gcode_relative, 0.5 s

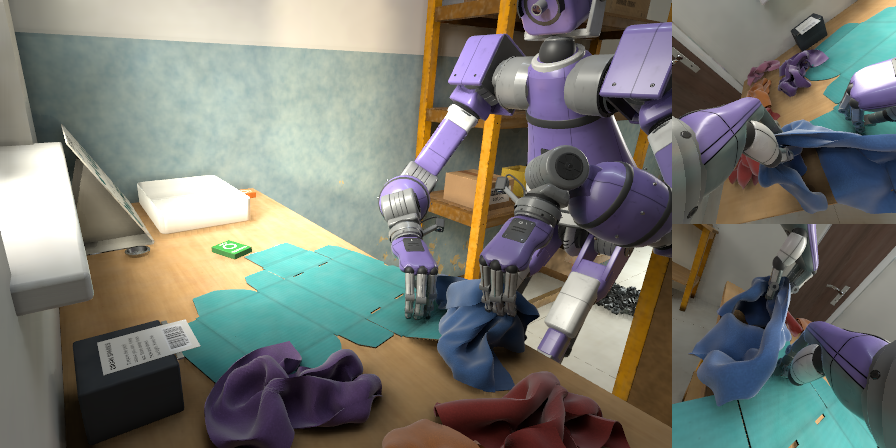R 526 87 755, 17 30 -94, 46 82 34, 0, tips 13 52 121, 22 46 124, 3 51 124, -13 51 122. L 503 211 827, 0 0 -100, -99 -15 0, 0, tips 14 -37 125, 19 -52 126, 2 -50 126, -13 -47 122. Base. Camera 1036 560 1155, -53 -78 -33, -83 55 2

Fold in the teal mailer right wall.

T2 G91 G1 X-2.6 Y11.3 Z4.5
